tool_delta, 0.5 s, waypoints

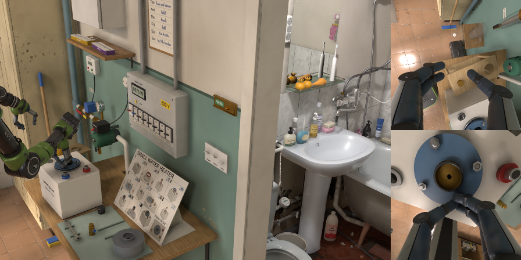R -620 970 1811, 1 100 -1, 93 -1 -36, 0, tips 0 -4 142, 12 2 143, -12 6 144. L -867 885 2089, 11 94 33, 91 -22 35, 42, tips 0 30 146, 12 -28 146, -12 -29 147. Base. Camera 1207, 0 40 92, 100 -1 0

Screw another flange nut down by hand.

R502501502501500630500t500508496i500495498m500492497 L501500501500500500501t500500499i500500500m500500500 B500500500
